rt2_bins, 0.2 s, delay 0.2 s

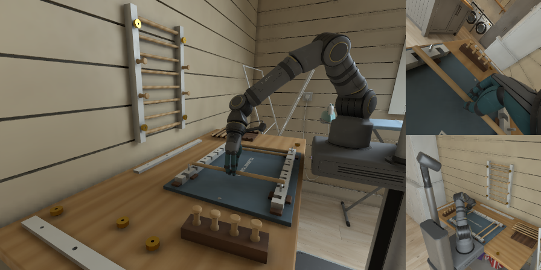R 394 373 52, -3 0 -100, 0 100 0, 7, tips 13 30 104, 18 49 106, 4 50 106. Base. Camera 211 922 309, 45 -86 -24, -88 -47 0

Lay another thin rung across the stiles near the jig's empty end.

0 129 128 125 128 130 128 255 128 128 128 128 128 128 128 128 128 128 128 128
